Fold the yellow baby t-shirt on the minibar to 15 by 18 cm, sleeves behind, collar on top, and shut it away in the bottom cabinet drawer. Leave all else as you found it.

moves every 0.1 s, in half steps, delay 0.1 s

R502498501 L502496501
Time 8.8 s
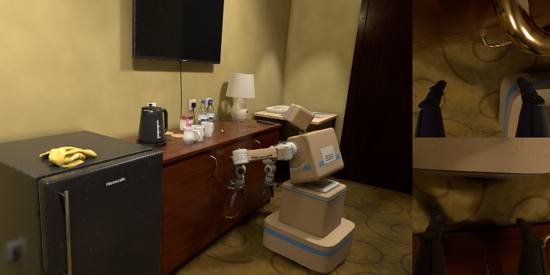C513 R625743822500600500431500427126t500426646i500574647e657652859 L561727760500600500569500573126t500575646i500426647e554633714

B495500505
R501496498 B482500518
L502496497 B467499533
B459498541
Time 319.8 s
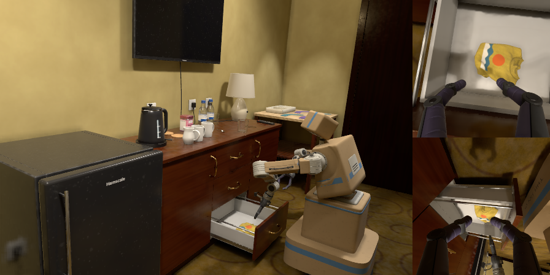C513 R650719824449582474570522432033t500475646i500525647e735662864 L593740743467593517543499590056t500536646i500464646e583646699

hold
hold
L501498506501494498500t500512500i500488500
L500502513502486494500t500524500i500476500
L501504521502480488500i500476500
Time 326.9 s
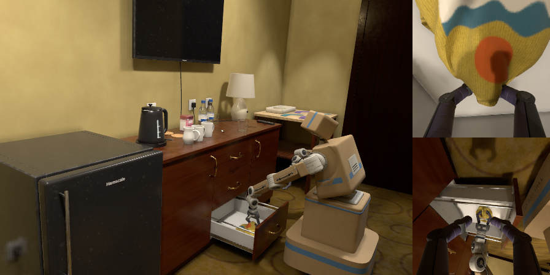C513 R650719824449582474570522432033t500475646i500525647e735662864 L595779775517596524422499562004t500517642i500497638e613674728

L499494494
Li500497502
Li500498502
Lt500501501
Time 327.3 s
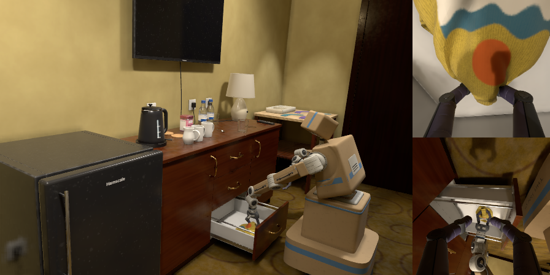C513 R650719825449582474570522432033t500475646i500525647e735662864 L595779775517596524422499562013t500520645i500490645e613674728

Li500498501
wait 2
Li500499501
Lt500505501i500493502
L502494497t500514501i500480502
Lt500519500i500472500
Lt500516499i500475499
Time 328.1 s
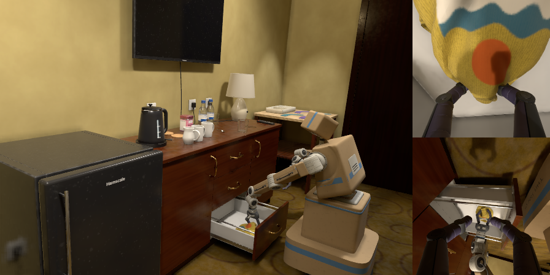C513 R650719824449582474570522432033t500475646i500525647e735662864 L595779775517596524422499562035t500529647i500478647e613674728

Li500480498
Lt500503500i500491499
Li500499500
hold
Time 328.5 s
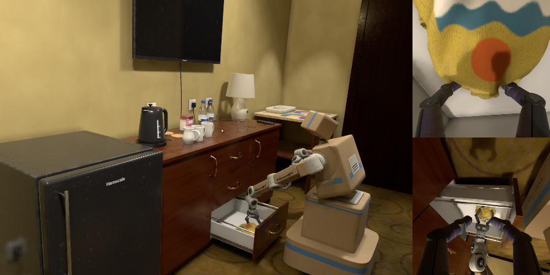C513 R650719824449582474570522432033t500475646i500525647e735662864 L595779775517596524422499562068t500541646i500457646e613674728

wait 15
Lt500510500i500490500
hold
L502494497i500492500
Lt500503500
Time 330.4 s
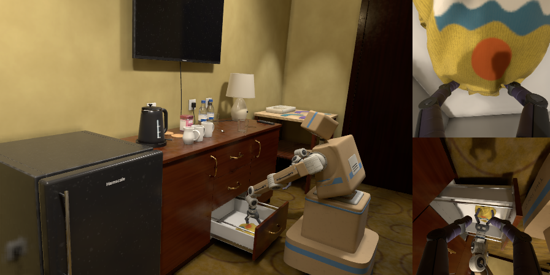C513 R650719825449582474570522432033t500475646i500525647e735662864 L595779775517596524422499562083t500550646i500451647e613674728

hold
hold
L502494497
hold
L501494498
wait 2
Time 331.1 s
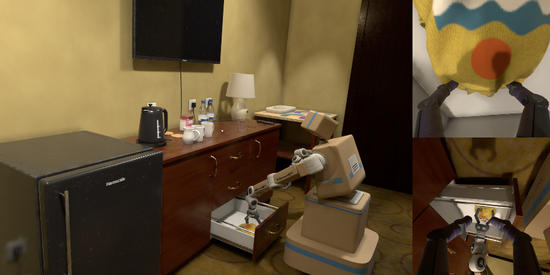C513 R650719824449582474570522432033t500475646i500525647e735662864 L595779775518596524422499562086t500551646i500449647e614674728

L500494497
hold
hold
hold
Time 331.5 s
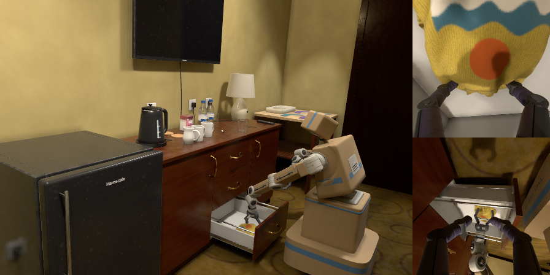C513 R650719824449582474570522432033t500475646i500525647e735662864 L594778775518596524422499562086t500551646i500449647e614674728

hold
L506484499e477488490
L507468501e450476476
L506448499500508503500e430464460
L504432495499518507500e431458455
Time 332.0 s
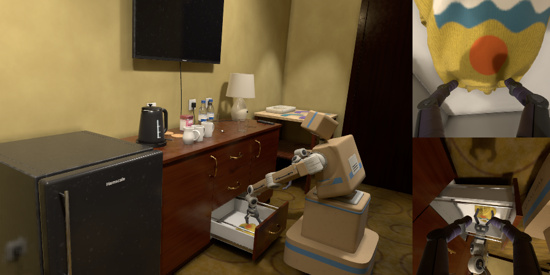C513 R650719825449582474570522432033t500475646i500525647e735662864 L595776776517596524421499562086t500551646i500449647e609671725

L504426485498526512500e440454460
L505432481497530513500
L506444479496532515500
L506454479498532516500
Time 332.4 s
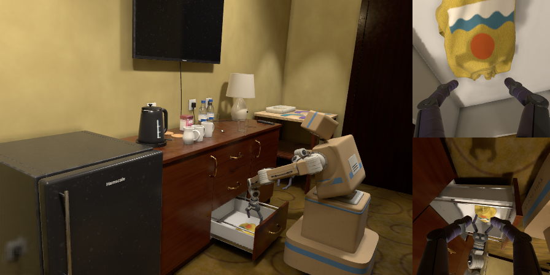C513 R650719824449582474570522432033t500475646i500525647e735662864 L595762774512597520433493574086t500551646i500449647e595662716

L506462477498532516500
L506468477496532515500
L506468477498534516500
L506472474498532516500
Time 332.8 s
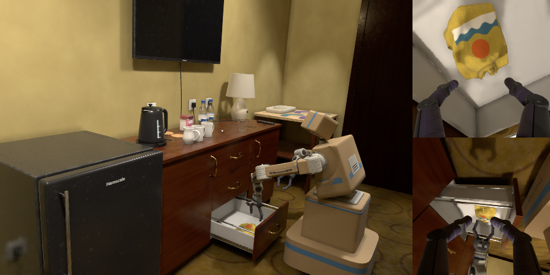C513 R650719824449582474570522432033t500475646i500525647e735662864 L596754769505599516454488588086t500551646i500449647e590655712

L506474474496532518500
L506476474496532518500
L505476471496532518500
L506476469498532516500
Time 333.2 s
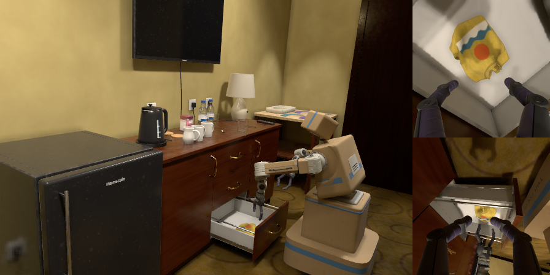C513 R650719824449582474570522432033t500475646i500525647e735662864 L596749764495599514478485596086t500551646i500449647e588650710

L506474469498532516500
L506476469496532518500
L506474469496532518500
L506472469496532518500
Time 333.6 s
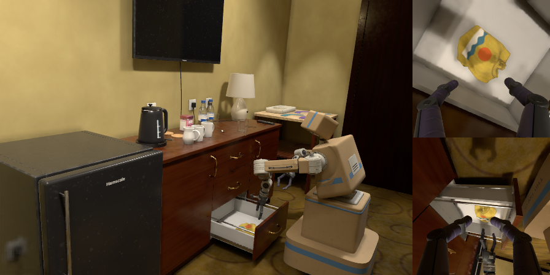C513 R650719824449582474570522432033t500475646i500525647e735662864 L597744757486598515503486599086t500551646i500449647e586645707

L505472468499532517500
L507470465498532519500
L507470465496532518500e495476496
L507470465496532518500e494478495
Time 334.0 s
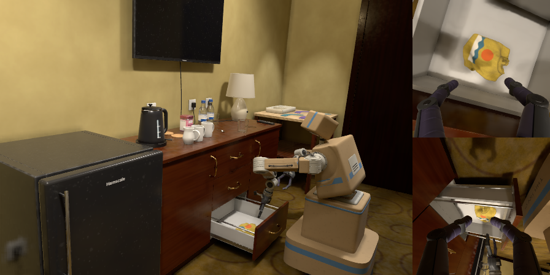C513 R650719824449582474570522432033t500475646i500525647e735662864 L599738751477596518528489595086t500551646i500449647e584641705

L507472462496532518500e495482493
L507472462496532518500e497486495
L506476469497526513500e497488495
L505482478498518509500
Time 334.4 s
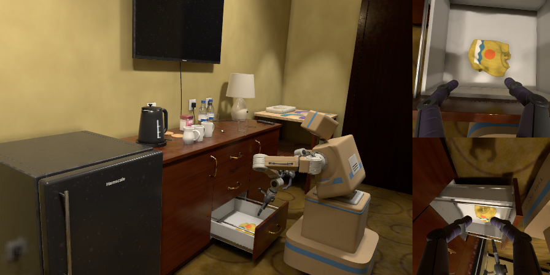C513 R650719824449582474570522432033t500475646i500525647e735662864 L600732743470593522552496586086t500551646i500449647e583637704

hold
L501494496500502503500
hold
hold
